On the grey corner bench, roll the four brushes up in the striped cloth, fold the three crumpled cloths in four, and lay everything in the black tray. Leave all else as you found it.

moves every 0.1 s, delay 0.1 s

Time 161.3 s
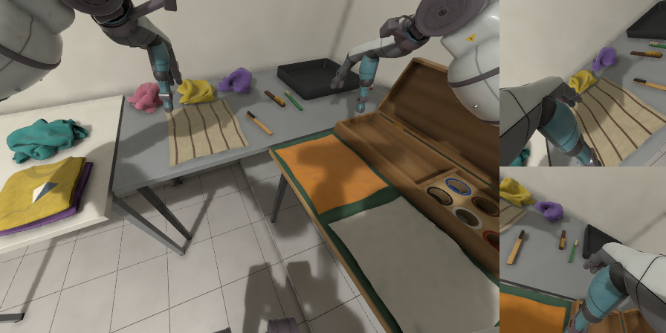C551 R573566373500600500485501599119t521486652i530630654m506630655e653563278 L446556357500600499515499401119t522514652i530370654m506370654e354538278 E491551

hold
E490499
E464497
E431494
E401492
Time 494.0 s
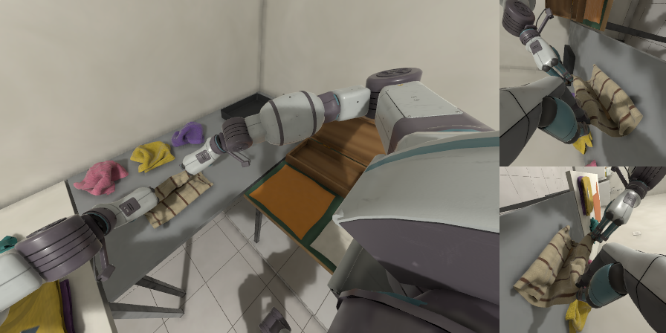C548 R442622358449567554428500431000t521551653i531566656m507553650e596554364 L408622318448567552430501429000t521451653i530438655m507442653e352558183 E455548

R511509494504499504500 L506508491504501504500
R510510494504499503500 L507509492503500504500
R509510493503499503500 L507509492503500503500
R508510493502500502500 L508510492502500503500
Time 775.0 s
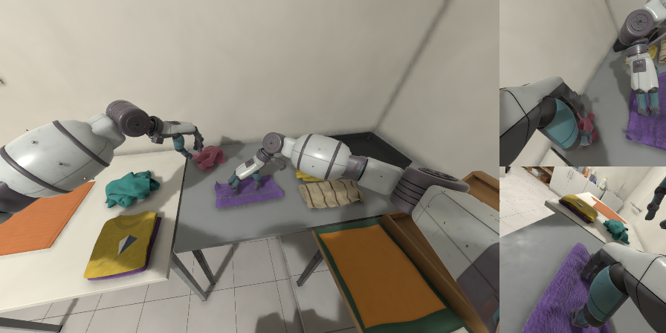C542 R494649373497600500402497480070t521513653i530603654m506603654e610586317 L440604385510598514444517419025t522465653i530419654m506420654e352575267 E490542

R500504500
R500504500
R500504500
R500504500
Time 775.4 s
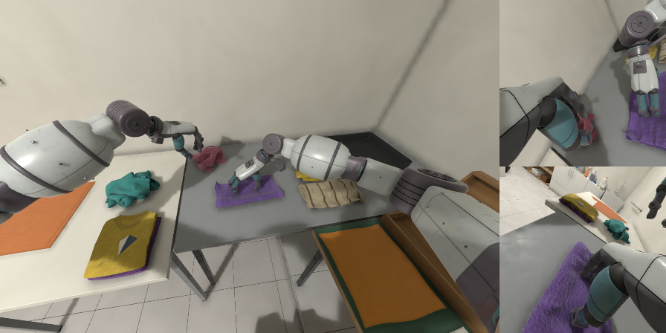C542 R494649373498600500402498480070t521512653i530603654m506603654e610587317 L440604385510598514444518419025t522465653i530419654m506420654e352575268 E490542

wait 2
Rt501505500i500496500m500497500
Rt500507500i500495500m500495500
Ri500495500m500495500
Ri500495500m500495500
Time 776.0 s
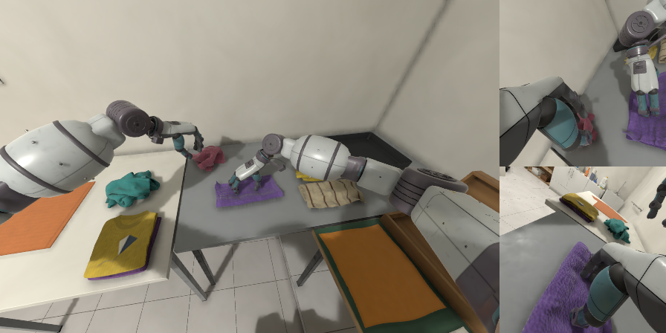C542 R494649373498600500402498480066t521514653i530600654m506600654e610586317 L440604385510598514444517419025t522465653i530419654m506420654e352575268 E490542

Rt501505500i500495500m500495500
Ri500495500m500495500
Rt501505500i500495500m500495500
Ri500495500m500495500
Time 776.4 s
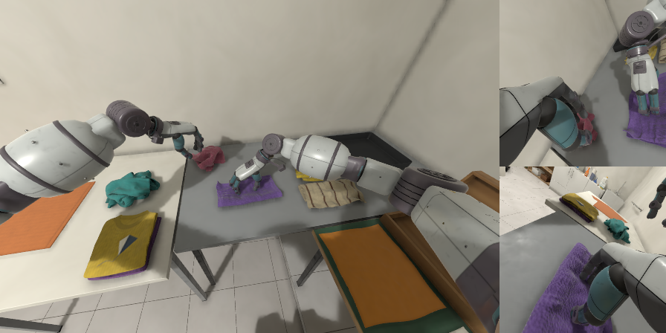C542 R494649373498600500402498480057t521517653i530594654m506595654e610586317 L440604385510598514444518419025t522465653i530419654m506420654e352575268 E490542

Rt500505500i500495500m500495500
R500505500t500505500i500495500m500495500
Rt500505500i500495500m500495500
R500504500t501505500i500495500m500495500
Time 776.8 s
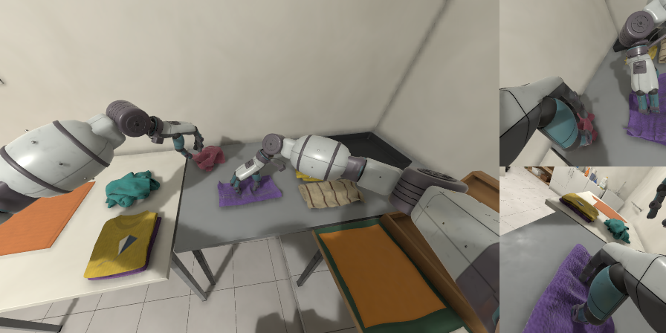C542 R494649373498600500402498480049t521520653i530589655m506589654e610587317 L440604385510598514444518419025t522465653i530419654m506420654e352575268 E490542

Rt501506500i500495500m500495500
Ri500495500m500495500
Rt500506500i500495500m500495500
Rt500506500i500495500m500495500
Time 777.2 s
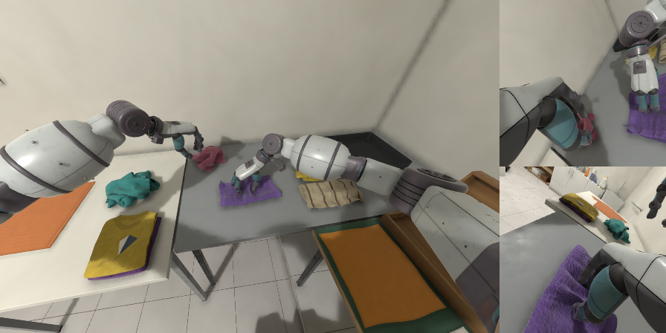C542 R494649373498600500402498480039t521523653i530583655m506583655e610586317 L440604385510598514444518419025t522465653i530419654m506420654e352575268 E490542

Rt500506500i500495500m500495500
Rt501506500i500494500m500495500
R500504500t501506500i500494500m500495500
Rt501507500i500494500m500495500
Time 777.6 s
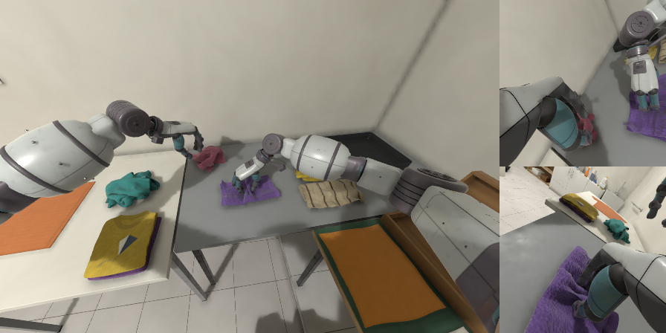C542 R494649373497600500402498480028t521528653i530576655m506576655e610587317 L440604385510598514444518419025t522465653i530419654m506420654e352575268 E490542

Rt500507500i500494500m500495500
Rt500507500i500494500m500495500
Rt500508500i500493500m500494500
Rt500503499i500493499m500494499
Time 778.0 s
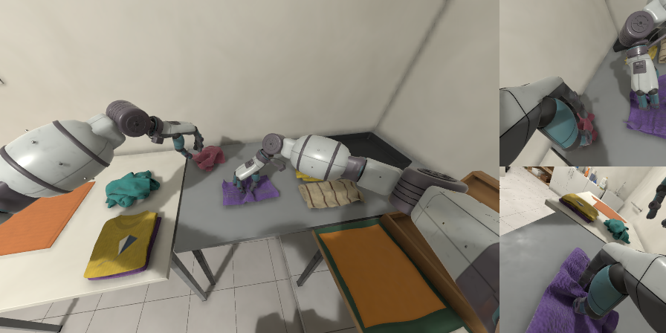C542 R494649373497600500402497480018t521532654i530570655m506571655e610587317 L440604385510598514444518419025t522465653i530419654m506420654e352575268 E490542

Ri500492498m500494499
Rm500494500
Ri500495499m500495500
Rt501509499i499496499m501499499
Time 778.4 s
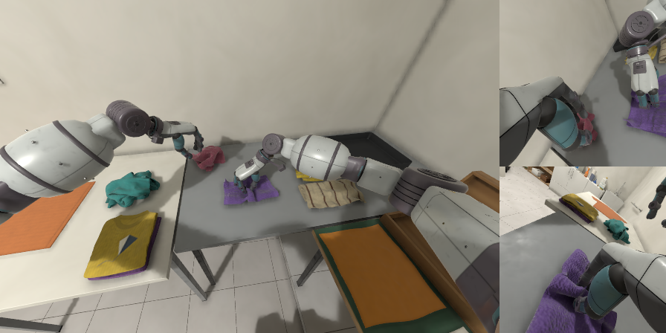C542 R493649373497600500402497480011t521533653i530564655m505565655e610587317 L440604385510598514444518419025t522465653i530419654m506420654e352575268 E490542

R501504500t502523495i499488495m501495497
Rt503535488i499480490m501490494
Rt503537486i499477489m501488494
Ri499477489
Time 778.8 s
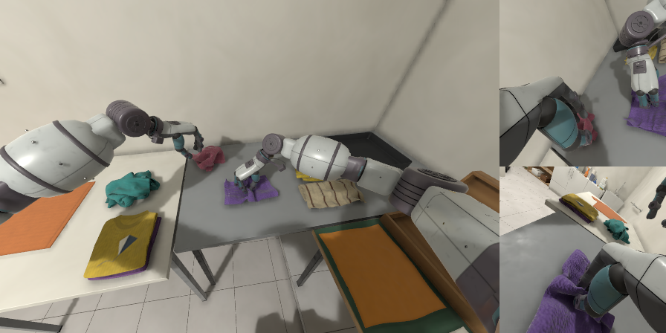C542 R493649373497600500402497480005t522537653i529562654m506564654e610587317 L440604385510598514444518419025t522465653i530419654m506420654e352575268 E490542

R500504500t504536486m501488494
Ri499476489m500487494
Rt503537486
Rt503538486m501487494
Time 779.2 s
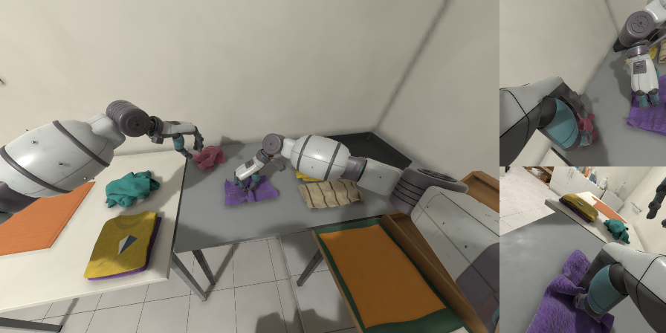C542 R493649373497600500402497480004t522537653i530561654m505562654e610587317 L440604385510598514444518419025t522465653i530419654m506420654e352575268 E490542

Rt503539485m503487494
Rt504540485
hold
hold
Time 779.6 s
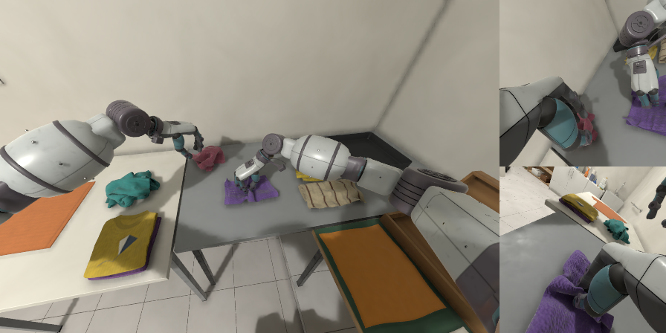C542 R493649373497600500402497480004t523537654i530561654m510562655e610587317 L440604385510598514444518419025t522465653i530419654m506420654e352575268 E490542

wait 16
R501500500
R501495500499500501500
R501488500499500502500 L500500500
R502482500499500503500
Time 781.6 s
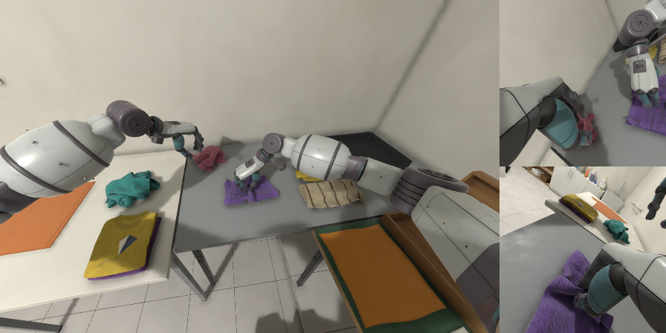C542 R494648373497600500402497480004t523537654i530561654m510562655e610586317 L440604385510598514444517419025t522465653i530419654m506420654e352575267 E490542

R502479500499500503500
R502479500499500503500
R501479500499500504500
R502480501498501505500e507495498
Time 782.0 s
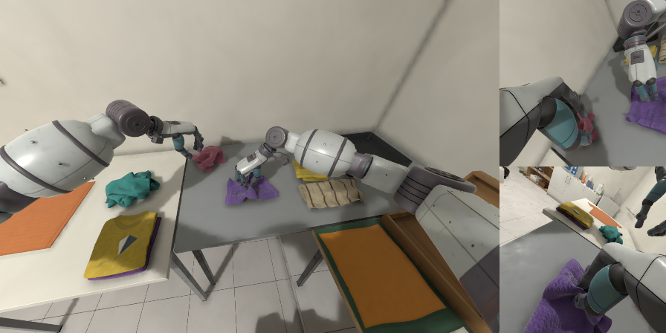C542 R494640373493600499402493480004t523537654i530561654m510562655e612585317 L440603385510598514444518419025t522465653i530419654m506420654e352575267 E490542

R503481501498501507500e509496496
R504480502498502508500
R504479502498502509500
R503480503498502509500
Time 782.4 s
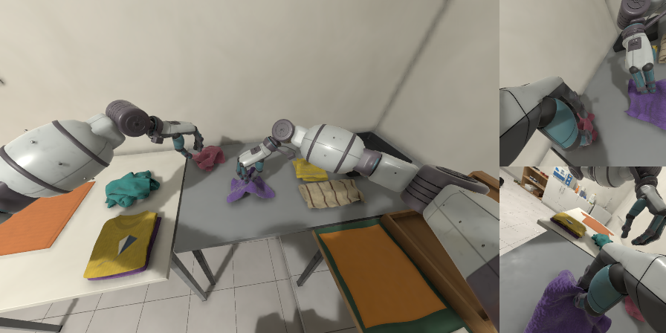C542 R495631374483599496403483482004t523537654i530561654m510563656e616583315 L440603385510598514444518419025t522465653i530419654m506420654e352575267 E490542

R503481504499503509500
R504481504499503509500
R504483503498503509500
R503483503499503509500
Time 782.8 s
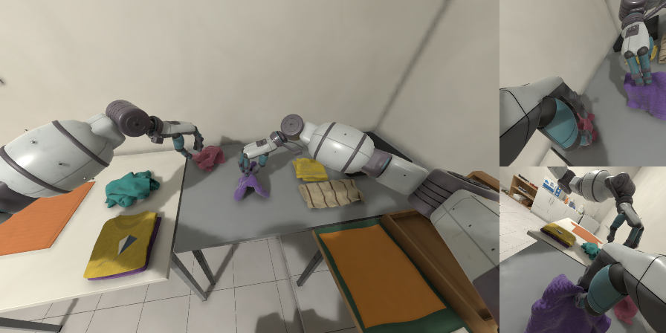C542 R496622375471596495405470486004t523538654i530561655m510563656e619584311 L440604385510598514444518419025t522465653i530419654m506420654e352575267 E490542

R503484504499504509500
R503485504499505509500e509502491
R502486505499505509500i498476488e509502491
R502487505499505509500
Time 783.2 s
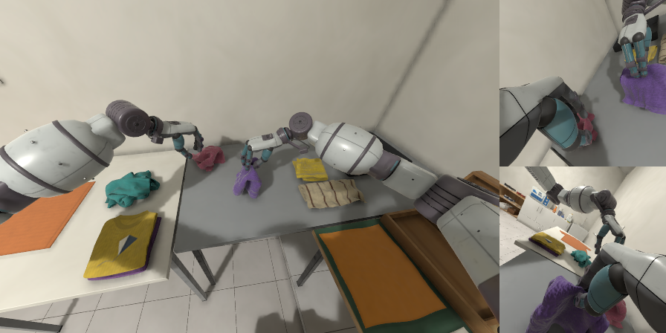C542 R496615377458591496409458492004t522538654i530561655m511563656e623586308 L440604385510598514444517419025t522465653i530419654m506420654e352575267 E490542

R502489504499505508500
R502490504500504507500
R501493503500503505500
R500496502500502504500
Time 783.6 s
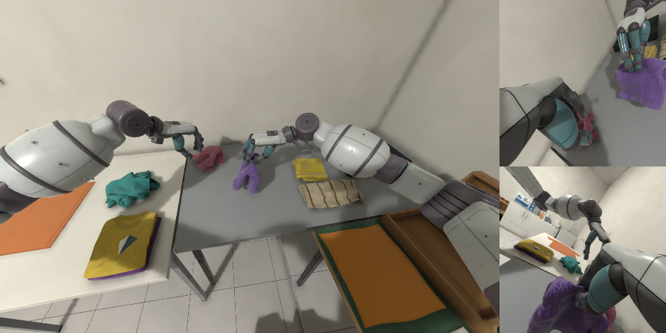C542 R497610379448586499414448499004t522539653i530563655m511564657e625588305 L440604385510598514444518419025t522465653i530419654m506420654e352575267 E490542

R500498501
R500500501
hold
hold
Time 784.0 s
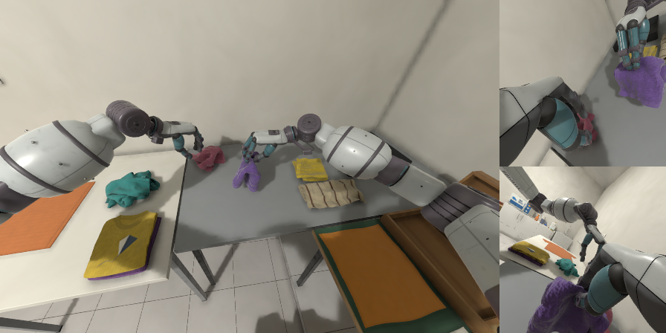C542 R497609379446584499416446500004t522539653i530563655m511564657e626589304 L440604385510598514444517419025t522465653i530419654m506420654e352575267 E490542

hold
hold
hold
hold
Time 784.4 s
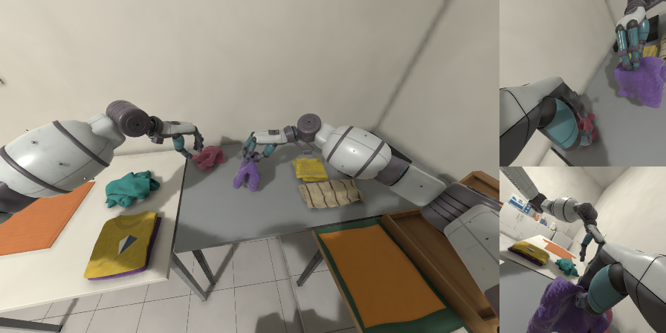C542 R497609379446584499416446500004t522539653i530563655m511564657e626589304 L440604385510598514444517419025t522465653i530419654m506420654e352575267 E490542

hold
hold
hold
hold
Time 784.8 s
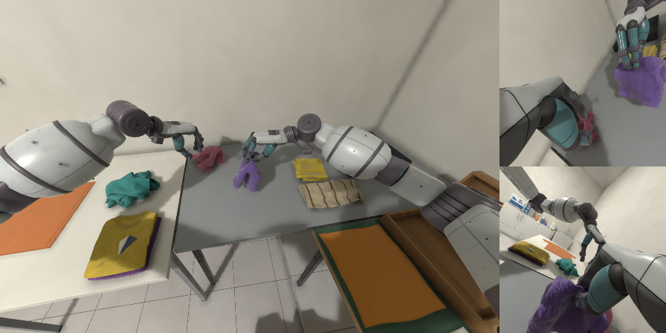C542 R497609379446584499416446500004t522539653i530563655m511564657e626589304 L440604385510598514444517419025t522465653i530419654m506420654e352575267 E490542

hold
hold
hold
hold
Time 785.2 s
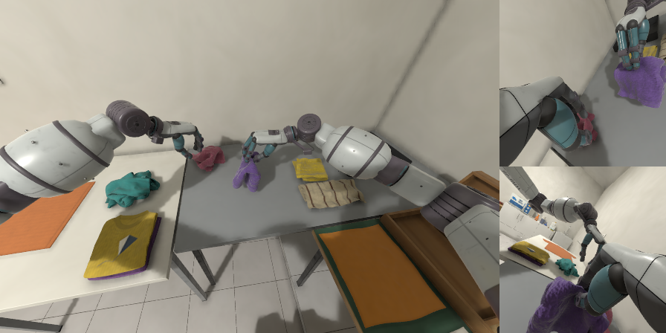C542 R497609379446584499416446500004t522539653i530563655m511564657e626589304 L440604385510598514444517419025t522465653i530419654m506420654e352575267 E490542

R503498507500504501500
R505495515500508501500
R508492524500511501500
R510490531500514501500t504537485e506490500
